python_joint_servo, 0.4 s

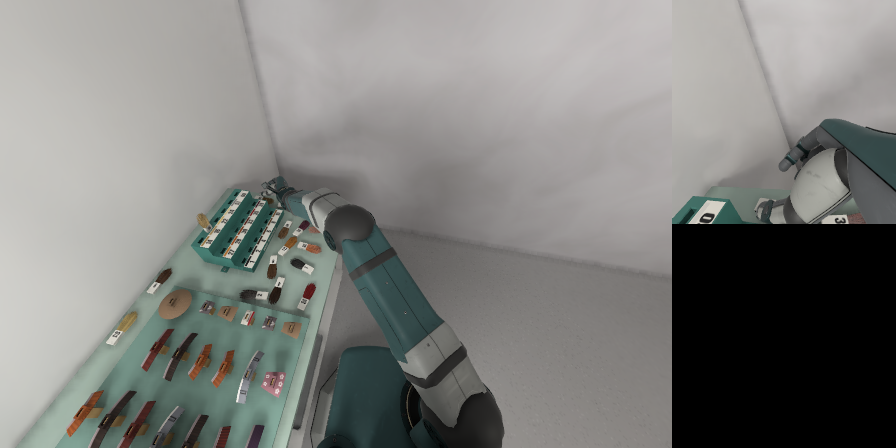R joints -46 62 64 -13 69, 621 628 112, 5 86 -51, 100 -5 3, 26, tips 15 19 125, 16 76 126, 6 43 74. Torso joints 478. Base. Head 13 50. Camera 15 191 715, 63 15 -77, 23 -97 0
arm.servo_j([-0.797, 1.073, 1.126, -0.228, 1.210])
arm.gripper.move(0.026)
arm.move_thumb(0.015, 0.019, 0.125)
arm.move_index(0.016, 0.076, 0.126)
arm.move_middle(0.006, 0.043, 0.074)
torso.move(0.478)
base.move(0.000, 0.000, 0.000)
head.move(0.233, 0.873)

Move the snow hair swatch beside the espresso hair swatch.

arm.servo_j([-0.717, 0.967, 1.241, -0.048, 0.755])
arm.gripper.move(0.029)
arm.move_thumb(0.015, 0.016, 0.125)
arm.move_index(0.016, 0.078, 0.126)
